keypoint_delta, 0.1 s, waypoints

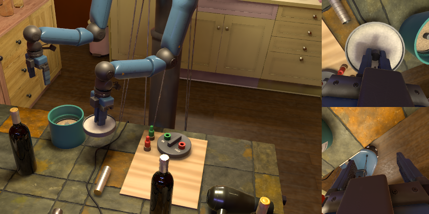R -522 887 1442, 0 100 0, -82 0 57, 94. L -202 902 1157, -11 99 -11, -68 0 73, 19. Base. Camera 1072, 3 58 82, 100 -5 0

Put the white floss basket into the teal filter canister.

R500500500 L475491512511500490484501515 B500500500
